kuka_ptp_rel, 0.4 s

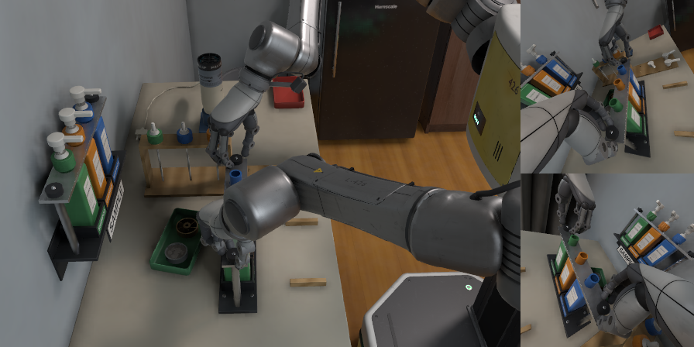R joints 105 52 -105 120 60 -42 71, 620 -24 958, -1 -1 -100, 81 59 -1, 29, tips 15 28 134, 26 73 135, 6 74 136, -11 43 68. L joints 105 76 -109 116 106 -31 -3, 622 233 958, -1 2 -100, -57 82 2, 27, tips 15 -29 133, 26 -73 135, 7 -73 135, -11 -44 66. Torso joints 638. Base. Camera 575 807 1638, 0 -75 -66, -100 2 -2

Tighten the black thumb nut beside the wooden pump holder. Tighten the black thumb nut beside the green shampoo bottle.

R: PTP_REL {A1 3.61, A2 -0.76, A3 -2.02, A4 -6.47, A5 34.88, A6 13.06, A7 -51.38}
R: GRIP(28.7)
R: SET_ring({ring_x 0.0, ring_y 0.0, ring_z 1.2})
L: PTP_REL {A1 -2.01, A2 0.83, A3 -1.87, A4 7.15, A5 -38.71, A6 -7.40, A7 55.36}
L: GRIP(28.4)
L: SET_thumb({thumb_x -0.5, thumb_y 0.8, thumb_z 0.9})
L: SET_ring({ring_x 0.1, ring_y 0.8, ring_z 3.3})
SET_torso({t1 1.3})
